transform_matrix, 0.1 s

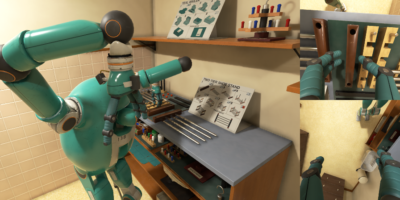R 400 -308 1252, 0 0 -100, -1 100 0, 126, tips 0 -75 146, 12 74 147, -12 74 147. L 26 541 934, 1 0 -100, -89 46 -1, 40, tips 0 29 146, 12 -28 147, -12 -28 147. Base. Camera 679 -652 1485, -48 80 -36, 87 50 -4
right matrix: -1.000 -0.010 0.004 0.400 -0.010 1.000 -0.003 -0.308 -0.004 -0.003 -1.000 1.252; gripper: 0.126; thumb: 0.000 -0.075 0.146; index: 0.012 0.074 0.147; middle: -0.012 0.074 0.147
left matrix: -0.462 -0.887 0.007 0.026 -0.887 0.462 -0.001 0.541 -0.003 -0.007 -1.000 0.934; gripper: 0.040; thumb: 0.000 0.029 0.146; index: 0.012 -0.028 0.147; middle: -0.012 -0.028 0.147
base: 0.000 0.000 0.000

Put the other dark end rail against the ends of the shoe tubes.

right matrix: -1.000 -0.010 0.004 0.400 -0.010 1.000 -0.003 -0.308 -0.004 -0.003 -1.000 1.253
left matrix: -0.461 -0.887 0.007 0.033 -0.887 0.461 -0.001 0.555 -0.003 -0.007 -1.000 0.926; middle: -0.012 -0.028 0.146
